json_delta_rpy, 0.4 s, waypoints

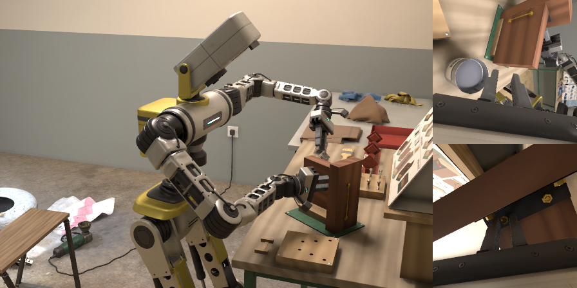R 452 177 969, 66 75 -7, -22 11 -97, 18. L 336 406 1007, 21 -74 -64, -29 -67 68, 24. Base. Camera 880 -1400 1667, -45 83 -33, 88 47 0

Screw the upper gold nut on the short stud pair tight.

{"right": {"position": {"x": 0.0, "y": 0.3, "z": -4.0}, "rotation": {"roll": -23.2, "pitch": -39.7, "yaw": 8.3}}, "left": {"position": {"x": 0.2, "y": -0.2, "z": -0.1}}, "base": {"forward": 0.0, "left": -0.1, "turn_left": 0.0}}
